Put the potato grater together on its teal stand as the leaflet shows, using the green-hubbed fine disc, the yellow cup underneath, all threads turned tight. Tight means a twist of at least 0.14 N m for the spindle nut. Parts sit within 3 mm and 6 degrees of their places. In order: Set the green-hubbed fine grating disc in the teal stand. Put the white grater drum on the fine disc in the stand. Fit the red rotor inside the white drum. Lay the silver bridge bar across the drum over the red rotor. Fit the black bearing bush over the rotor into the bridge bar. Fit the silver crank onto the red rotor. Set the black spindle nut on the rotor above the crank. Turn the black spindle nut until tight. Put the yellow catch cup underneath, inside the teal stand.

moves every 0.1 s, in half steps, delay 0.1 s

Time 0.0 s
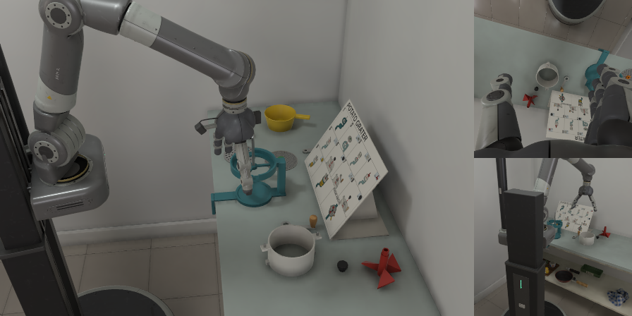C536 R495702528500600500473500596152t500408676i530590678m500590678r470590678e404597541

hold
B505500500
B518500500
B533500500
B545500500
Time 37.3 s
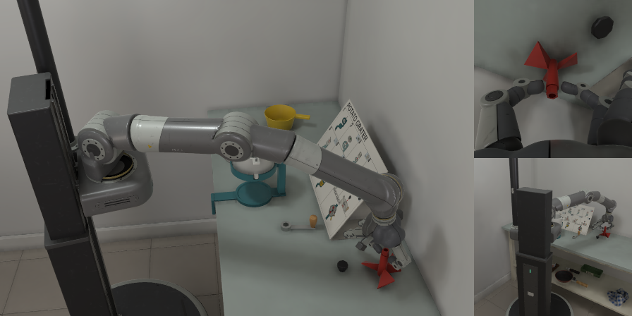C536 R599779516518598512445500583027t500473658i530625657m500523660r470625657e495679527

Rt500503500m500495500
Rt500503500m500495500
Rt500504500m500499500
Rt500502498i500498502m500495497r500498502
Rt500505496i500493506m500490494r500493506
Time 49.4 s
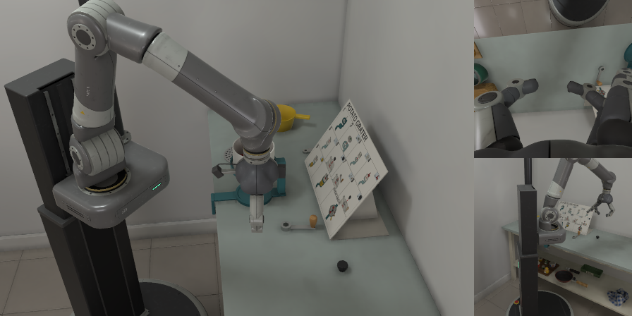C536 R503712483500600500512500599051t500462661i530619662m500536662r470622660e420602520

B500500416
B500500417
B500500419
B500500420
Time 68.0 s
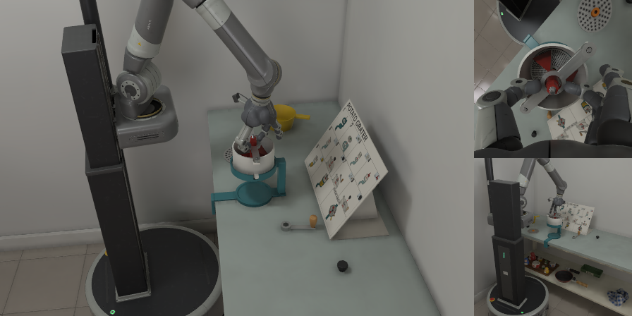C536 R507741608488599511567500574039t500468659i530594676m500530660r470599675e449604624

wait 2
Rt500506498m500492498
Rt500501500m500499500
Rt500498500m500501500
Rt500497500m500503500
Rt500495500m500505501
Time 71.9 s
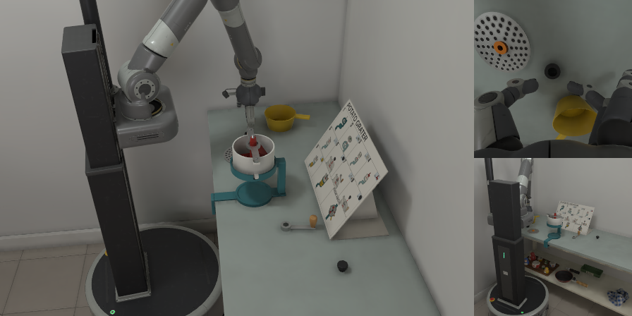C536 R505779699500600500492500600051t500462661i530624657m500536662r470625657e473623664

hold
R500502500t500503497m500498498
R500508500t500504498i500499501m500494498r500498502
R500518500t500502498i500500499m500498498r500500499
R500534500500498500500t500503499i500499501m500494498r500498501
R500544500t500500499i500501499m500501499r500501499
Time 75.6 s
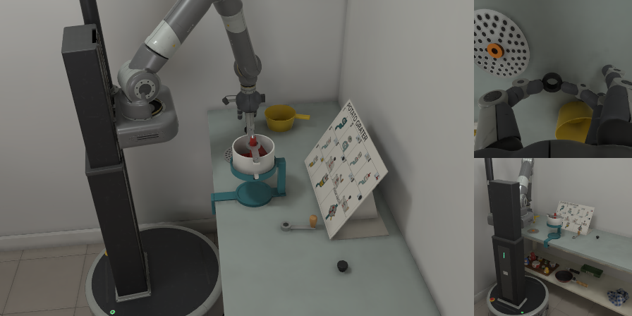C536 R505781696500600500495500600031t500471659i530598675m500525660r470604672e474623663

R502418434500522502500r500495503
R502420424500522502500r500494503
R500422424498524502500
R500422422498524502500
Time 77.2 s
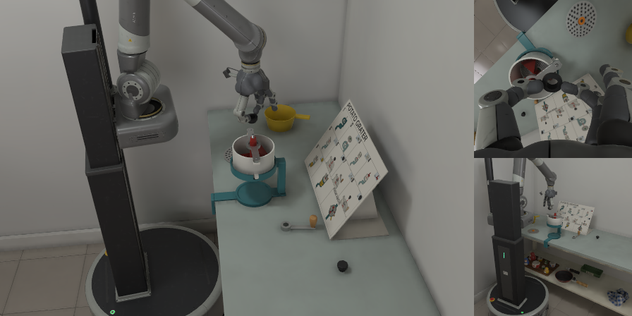C536 R507724620501600501560499580031t500471659i530595676m500525660r470595676e427598633

R502504434498510502500
R503516456498506500500
R501522476498504500500
R500522490
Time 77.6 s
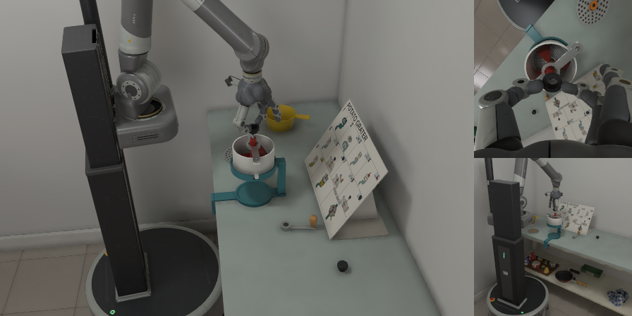C536 R507727609500600501564499577031t500471659i530595676m500525660r470595676e431599630

R500514498
R500506502
R500502502
hold
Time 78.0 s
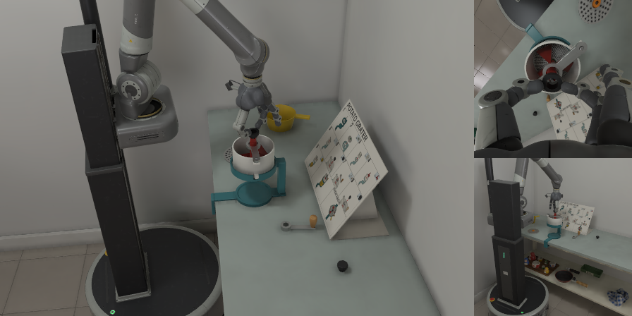C536 R507729609500600500564500576031t500471659i530595676m500525660r470595676e432599630

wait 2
R500502500t500522487m500469482
R500504500m500468481
R500512500
R498520500
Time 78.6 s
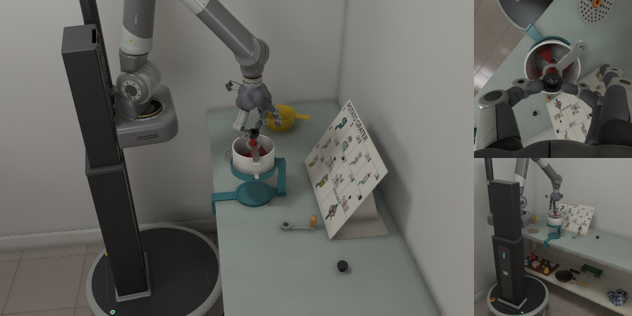C536 R507730609500600500564500576031t500471659i530595676m500525660r470595676e433599630

R500524500
R500526500
R500526500
R498526500
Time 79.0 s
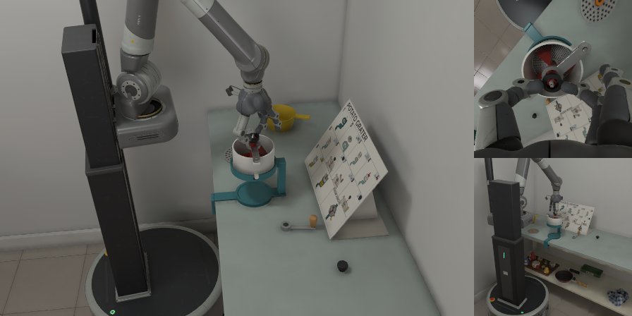C536 R507735609500600500564500576031t500471658i530595676m500526661r470595676e437600629

R498530500m500466479
R500520500
R500520500
R500526500
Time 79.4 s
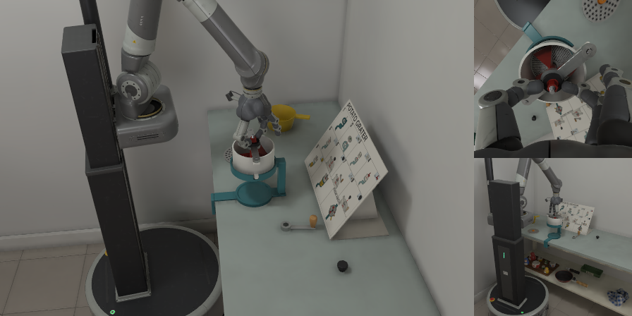C536 R507739609501600500564499576031t500471658i530595676m500526661r470595676e439601628

R500528500
R500530500
R500530500
hold
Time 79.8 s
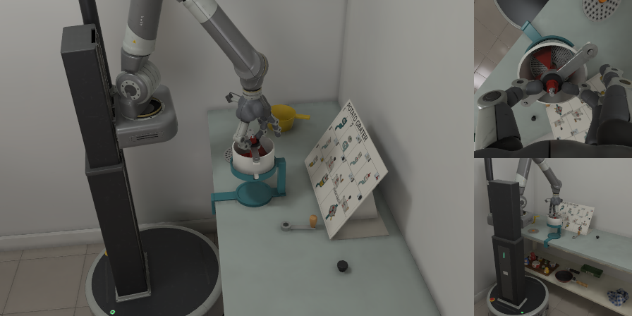C536 R507740609501600500564499576032t500470657i530595676m500526658r470595676e440601628

hold
R500520500
R500514500
R500508500
R500502500
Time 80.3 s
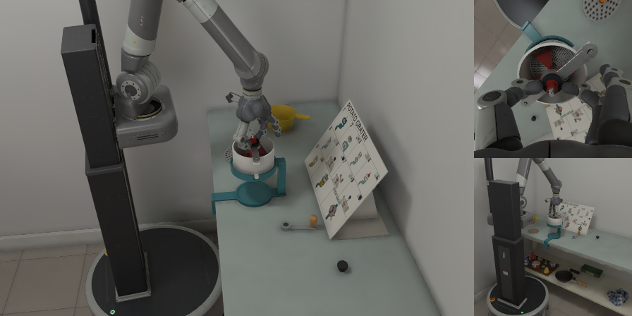C536 R507740609501600500564500576032t500470657i530595676m500525658r470595676e440601628

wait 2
Rt500517492m500474487
Rt500506498m500490497
Rt500499500m500500501
Rt500498500m500502500
Rt500496500m500504500
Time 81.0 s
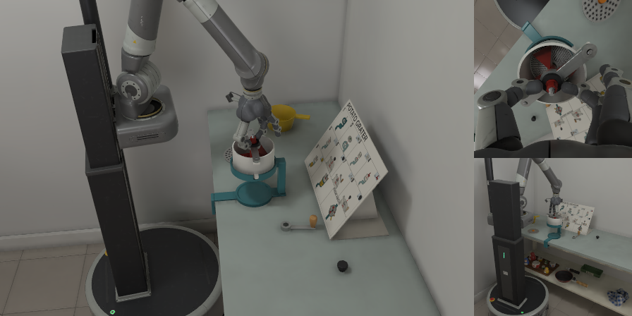C536 R507740609500600500564500576032t500469658i530595676m500525659r470595676e440601628

Rt500495500m500505500
R500500500t500493500i500515492m500508501r500515492
Rt500496500i500519489r500517491
Rt500499500i500519489r500517490
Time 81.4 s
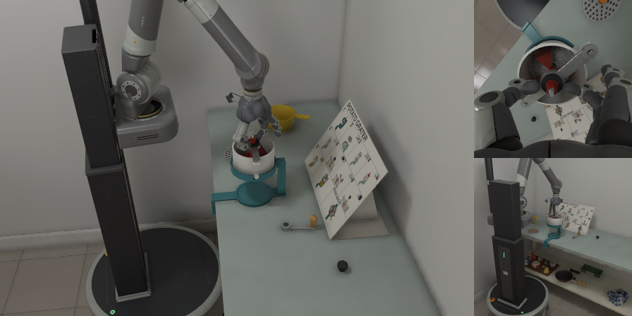C536 R507740609500600500564500576045t500464657i530605671m500532660r470605671e440601628

Ri500516489m500501500r500516489
R500494500i500512491r500514490
R500480500i500508493r500510492
R504468496
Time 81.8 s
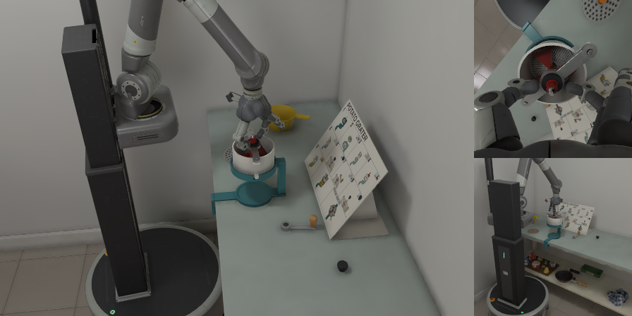C536 R507738609500600500564500576046t500464657i530622659m500534660r470622659e438601628

R510460488500498500500r500502498
R525468473500494500500i500504496r500504496
R545486455500490500500
R560510436500486502500
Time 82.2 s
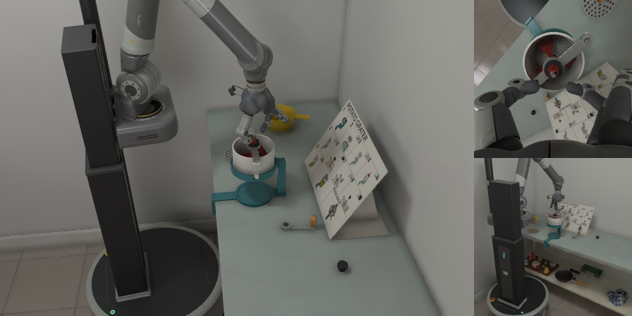C536 R513731603501600500561499579046t500464657i530621660m500534660r470622660e439601627

R570530426500484500500
R568546422500482500500r500503497
R562558422500482498500
R558568424498484498500
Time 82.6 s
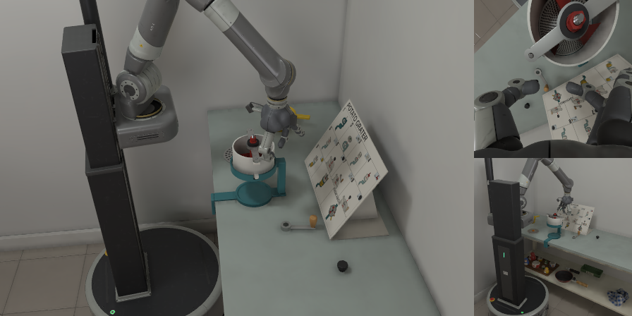C536 R528741586499600501550499587046t500464657i530621660m500534660r470621660e458609617

R554576429498482498500
R546580435498478498500r500505496
R540584441500472498500
R533584453500466496500
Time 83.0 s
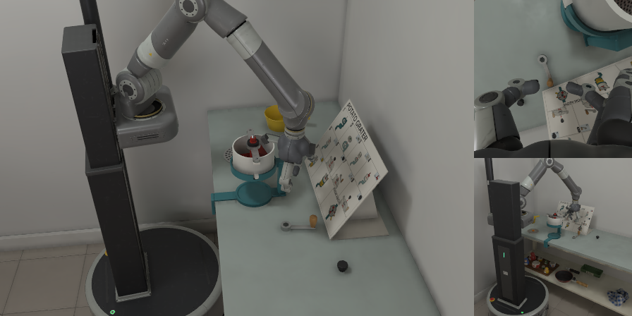C536 R539758571499600501534500594046t500464657i530621660m500534660r470624658e474623604

R521580465498462496500r500501499
R509572480498462498500
R504560492498470498500
R502544496500482498500
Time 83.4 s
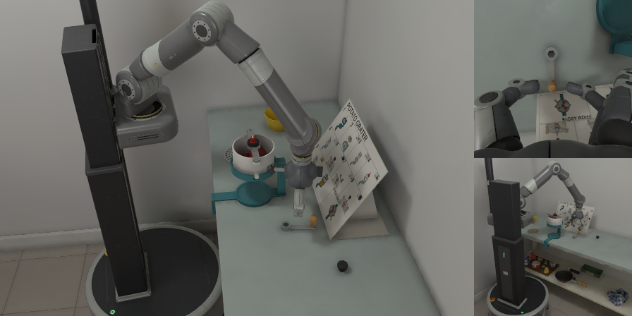C536 R542775566499600500507500600046t500464657i530621660m500534660r470625657e481634596

R500528498500492498500
R500516500
R500508502
hold
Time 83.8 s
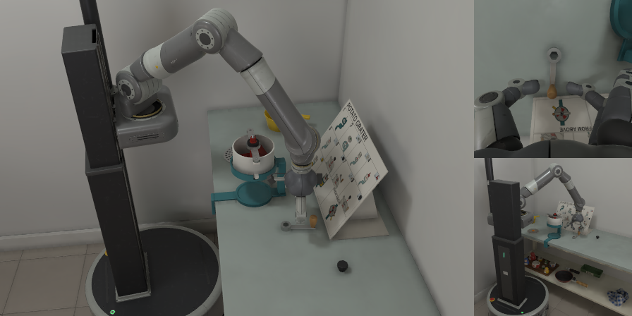C536 R542779565500600500504500600046t500464657i530621660m500534660r470625657e482637594

hold
hold
R500512500t500503500i500503497m500495500
R500524502
R500540502m500495500
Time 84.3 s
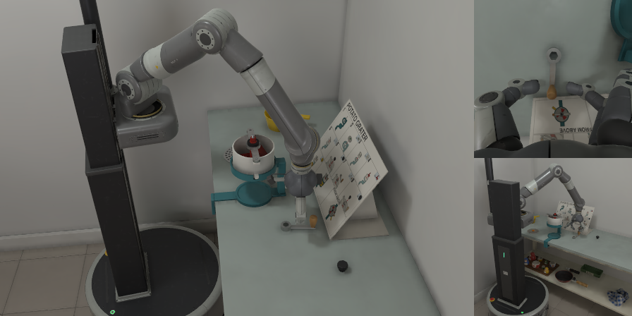C536 R542781566500600500504500600043t500465657i530621660m500532660r470625657e483638593

R500552502t500503500m500498499
R500552500t500509497i500501499m500488495r500496503
R500542500t500502500i500504496m500497499r500499501
R500530500498498498500t500508498i500502499m500488496r500495504
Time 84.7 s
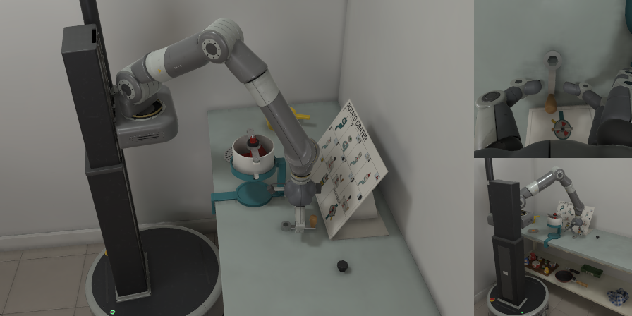C536 R542792566500600500504500600030t500471657i530620661m500524657r470623658e487645591

R500518500t500500502i500505495m500504503r500502498
R500508500
R498504500
hold
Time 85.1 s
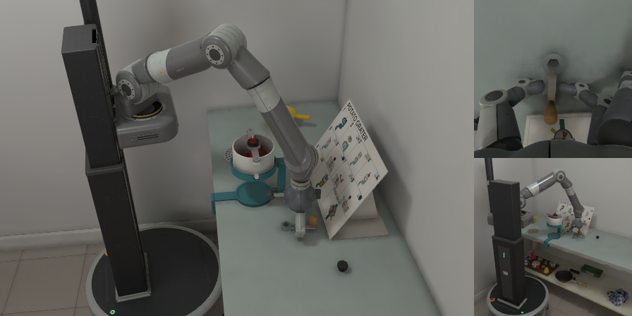C536 R542795566500600500503500600029t500472658i530623658m500524659r470624658e488647591

R500500500t500499500
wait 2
Rt500505500m500496500
Rm500495500
Rt500505500
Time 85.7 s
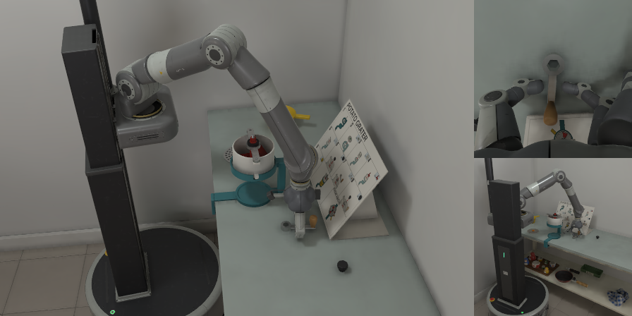C536 R542795566500600500503500600028t500473658i530624657m500524660r470624657e488647591

Rt500504500m500495500
Rm500495500
Rt500503500m500495500
Rt500503500m500495500
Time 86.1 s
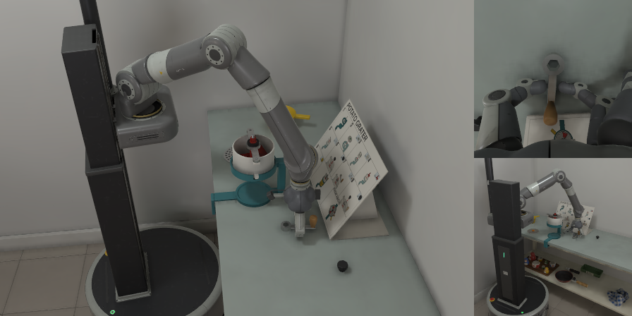C536 R542795566500600500503500600018t500478658i530624657m500519660r470624657e488647591

Rt500504500m500495500
Rt500504499m500495500
Rt500504499m500495500
Rt500500499m500499500
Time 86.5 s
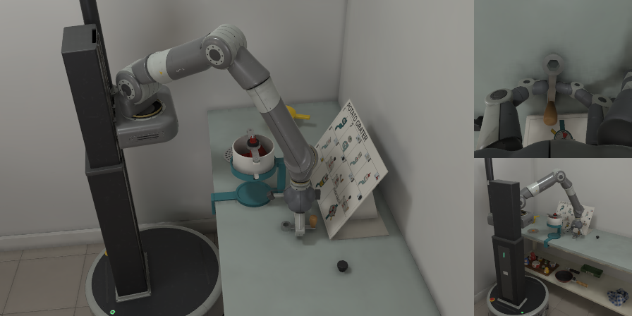C536 R542795566500600500503500600009t500481658i530624657m500513660r470624657e488647591

Rt500502498i500498502m500496497r500498502
Ri500496503r500495504
Rt500504498i500495504m500495497r500494505
Ri500494505m500494498r500493506
Ri500495504m500493497r500494505
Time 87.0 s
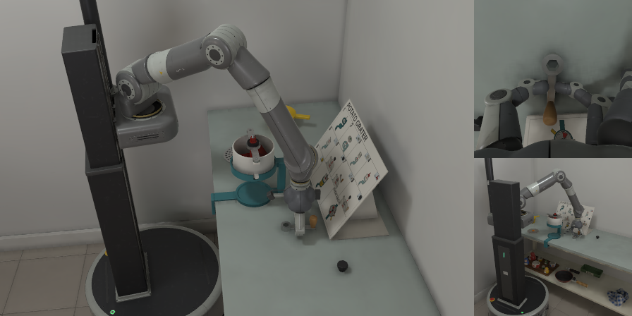C536 R542795566500600500503500600009t500481658i530620660m500513660r470620661e488647591

Rt500505498i500494504r500492506
R500498500i500493505m500492496r500492506
R500490500t500506497m500491495r500493505
R500478500500502500500t500507497m500490495r500494504
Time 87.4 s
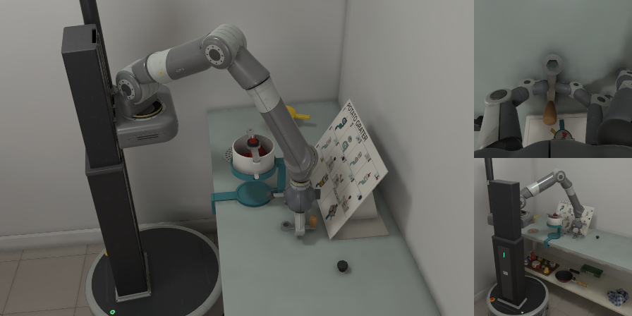C536 R542795566500600500503500600009t500481658i530613665m500513660r470613666e487646591

R498456502500506500500i500496503m500489494r500497502
R496436504500512500500t500508496i500495503r500498501
R492420508500524500500i500495503m500488493r500497501e477444537
R490410512500534500500t500509495i500496503m500487493r500497502
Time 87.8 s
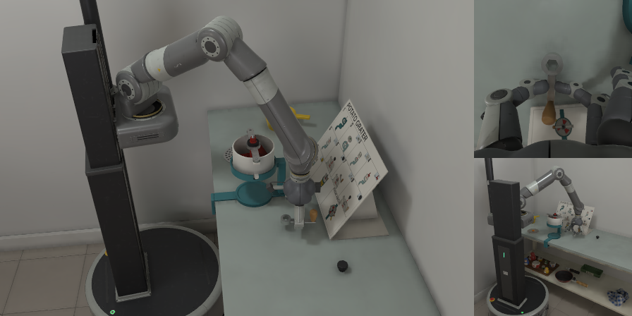C536 R541784566501600500511500599008t500481659i530608669m500513660r470608669e483637596

R486406518500542502500i500497502m500486493r500497502
R482408518500546502500t500510494i500497502m500485492r500497502
R482408518500548502500i500496502r500496502
R481412523502548502500t500511494i500496502m500484491
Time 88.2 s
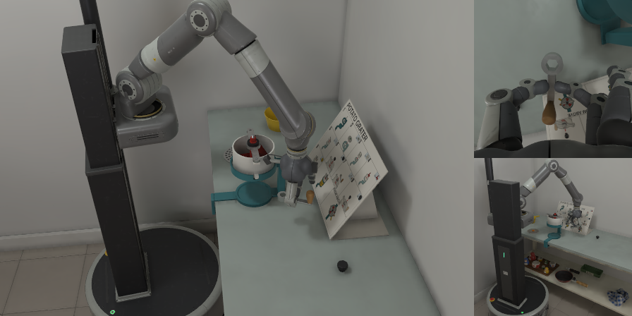C536 R538763570501600499543500590008t500481659i530604671m500512660r470604672e474623606

R479414525502548502500i500496502m500483490r500496502
R473416527500550502500t500512493i500497502
R467422533500550502500i500497502m500482489r500496502
R463426537502550500500t500513492i500496502r500496502
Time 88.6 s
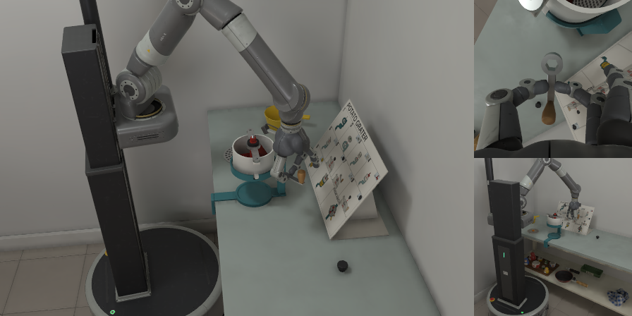C536 R532744576501600500573500568008t500481659i530600674m500512660r470601674e463612616

R455434543502550500500
R447444549500548502500i500497501m500481488r500497501
R441456556500544502500
R441468556502540502500i500498501r500498501
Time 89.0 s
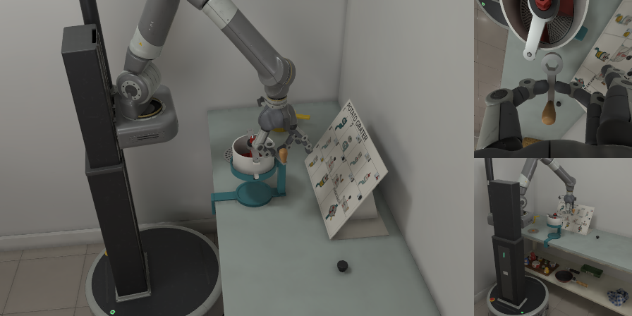C536 R522730586501600500593499536008t500481659i530596675m500512660r470596675e447603626

R447482549502534502500
R455494543500528502500
R467510533500518502500
R479522521500510502500
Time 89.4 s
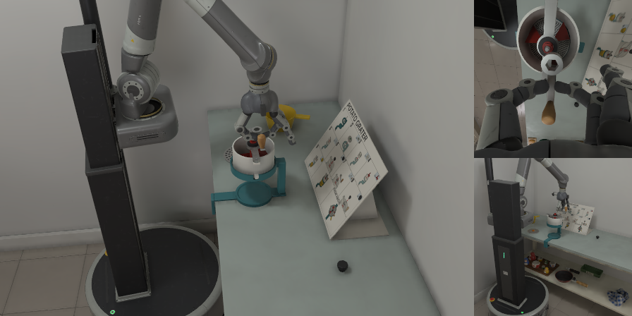C536 R510727597501600500599499511008t500481659i530595676m500512660r470595676e436600629

R490524508502506502500
R498518502
R500510500
R500504500
